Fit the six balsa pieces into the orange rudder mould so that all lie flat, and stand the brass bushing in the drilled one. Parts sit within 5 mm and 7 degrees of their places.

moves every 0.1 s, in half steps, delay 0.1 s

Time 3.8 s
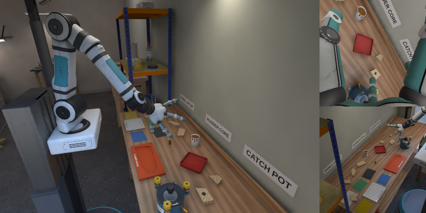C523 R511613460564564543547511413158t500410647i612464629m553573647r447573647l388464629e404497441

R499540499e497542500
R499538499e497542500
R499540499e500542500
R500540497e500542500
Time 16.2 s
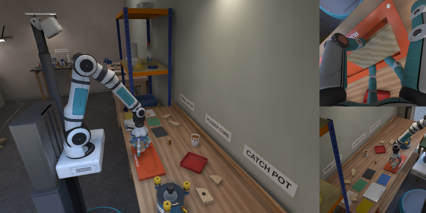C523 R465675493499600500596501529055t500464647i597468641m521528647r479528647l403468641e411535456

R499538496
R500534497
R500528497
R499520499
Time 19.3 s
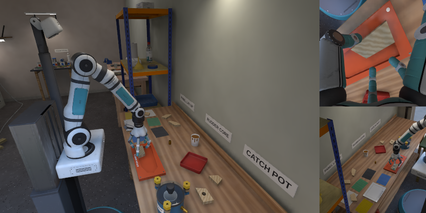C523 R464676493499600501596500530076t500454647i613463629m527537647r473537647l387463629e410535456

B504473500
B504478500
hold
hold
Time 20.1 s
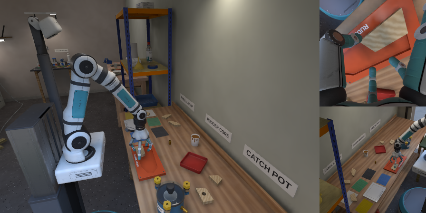C523 R467676485499600501596500530076t500454647i613463629m527537647r473537647l387464629e414535448

R512488492500508500500
R528476486501520499500
R557472470503536494500
R579478456506550489500
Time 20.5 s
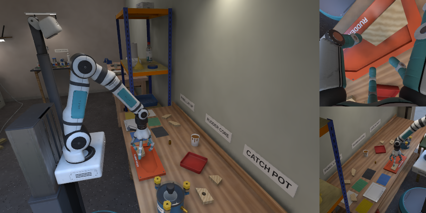C523 R471673483500600502598499520076t500454647i613463629m527537647r473537647l387463629e413535446

R588484451512558481500
R585490453517562474500
R577494457520562468500
R571496460522560467500
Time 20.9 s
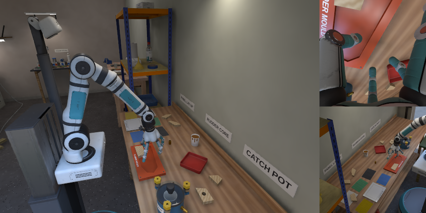C523 R490670474517598508596486476076t500454647i613463629m527537647r473537647l387463629e415534443

R570498461523560469500
R571500460526560472500
R574500460528562480500
R579500459527566489500
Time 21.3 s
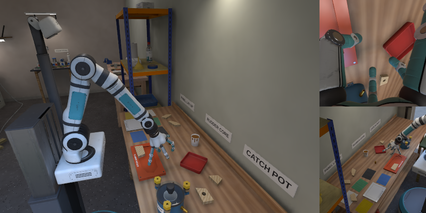C523 R507670466541591512572476435076t500454647i613463629m527537647r473537647l387463629e417535441

R580502457527568494500
R580504457530566497500
R580504457531566499500
R580504457531566499500
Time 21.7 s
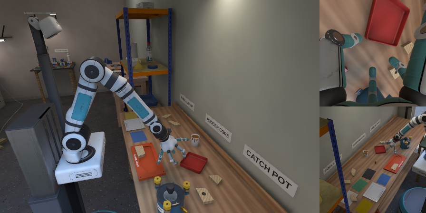C523 R524670458548587509531493405076t500454647i613463629m527537647r473537647l387463629e427538440

R580504457531564502500
R580504457531564504500
R577506457526562514500
R574506460523558522500
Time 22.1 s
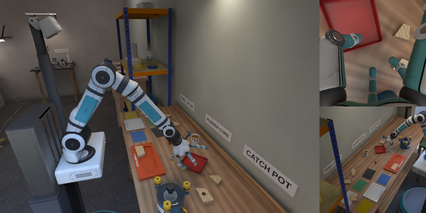C523 R542672450549587505483515403076t500454647i613463629m527537647r473537647l387463629e439544439

R571506465518552529500
R567508467515548532500
R562508471511544533500
R560508471507540532500
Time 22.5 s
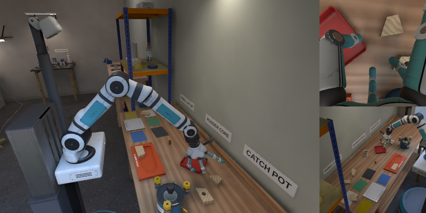C523 R557674442529596502444518419076t500454647i613463629m527537647r473537647l387463629e453554437

R555510472504536529500
R552512474504534526500
R551514476503532521500
R547516477502528517500
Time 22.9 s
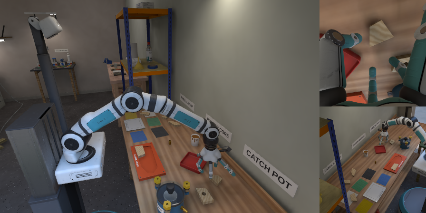C523 R568677437508600500422506437076t500454647i613463629m527537647r473537647l387463629e468571435

R535518482501522510500
R523518487500518506500
R512512492
R504508496500504500500
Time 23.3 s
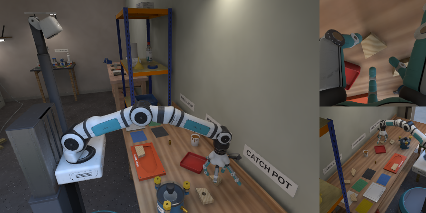C523 R575681433500600500413500451076t500454647i613463629m527537647r473537647l387463629e477588434

R501500499
hold
hold
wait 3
R496498501
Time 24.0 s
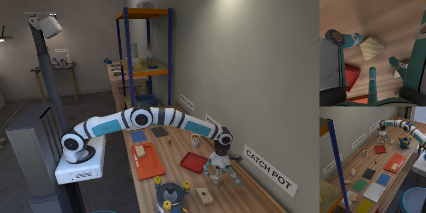C523 R576682433500600500413500451076t500454647i613463629m527537647r473537647l387463629e478590434

hold
hold
hold
R501512499500502500500t500504500m498497500r503497500
R501526499t500507500m495494500r505494500
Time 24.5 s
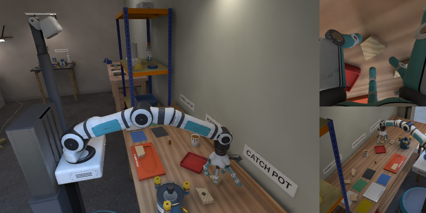C523 R575682434500600500413500451076t500454647i613463629m527537647r473537647l387463629e478589434

R501532499t500510500m494491500r506492500
R500524500t500511500m493491500r507491500
R497512500t500511500m493490500r507490500
Rt500506500m497496500r503495500
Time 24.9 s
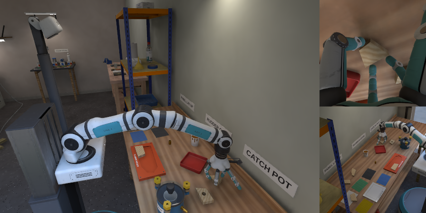C523 R576688433500600500412500452057t500464647i613463629m522530647r478530647l387463629e479593434

Rt500503498i498501502m499498498r501498498l502500502
R499500499t500504497i495502504m499498497l505501504
Ri494502505m499497498r501498498l506502505
Rt500507498i494502505m498495499r502495499l505502505
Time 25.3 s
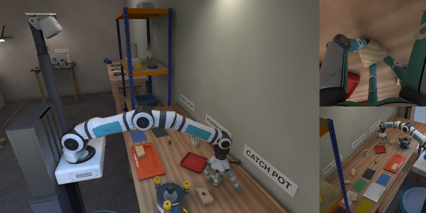C523 R576689434500600500412500452052t500466647i611464631m520528646r480528646l389464631e479594434

Ri494502505l506502505
Rt500506499i494502505l506502505
R497494500i494502504l504501503
R497480500
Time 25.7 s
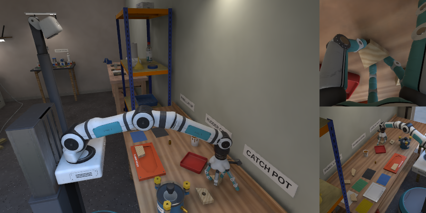C523 R576689433500600500412500452051t500467647i604466637m519527647r481527647l396466637e479594434

R493466501500498497500
R478452506500486494500i497501502
R461448514500474492500l501501500
R449454521498468486500
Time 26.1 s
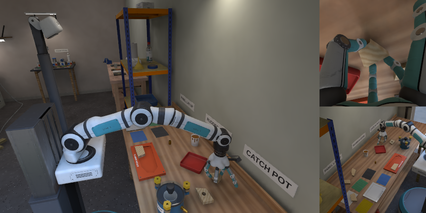C523 R574683434502600500414501449051t500466647i599468640m519527647r481527647l398467638e476587434

R444466524497466481500l502501501
R441474524496464477500l503501502
R438480521494460473500
R434482522492456470500
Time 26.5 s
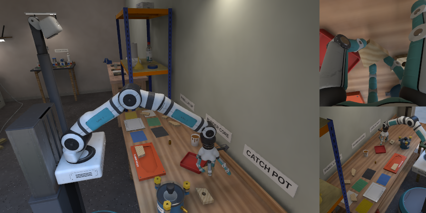C523 R564675439515599500431511429051t500466647i597468641m519527647r481527647l400468639e464565436

R431484525490454468500
R429484526488452468500
R425486527483448469500
R421488528479444473500
